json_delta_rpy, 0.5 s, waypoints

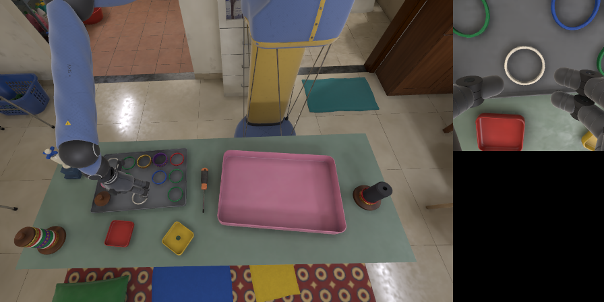R 730 -713 80, -1 2 -100, 7 100 2, 55, tips 0 -40 165, 15 38 166, -15 38 166. Base. Camera 997 -295 914, -48 -3 -88, 1 100 -4

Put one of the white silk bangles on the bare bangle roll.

{"arm": {"position": {"x": -0.1, "y": -9.3, "z": -34.8}, "rotation": {"roll": -0.4, "pitch": -0.6, "yaw": -0.2}, "grip": 0.37, "thumb": {"thumb_x": 0.0, "thumb_y": -0.1, "thumb_z": 0.0}, "index": {"index_x": 0.0, "index_y": 0.4, "index_z": -0.4}, "middle": {"middle_x": 0.0, "middle_y": 0.2, "middle_z": 0.5}}, "base": {"forward": -0.1, "left": 0.6, "turn_left": 0.0}}
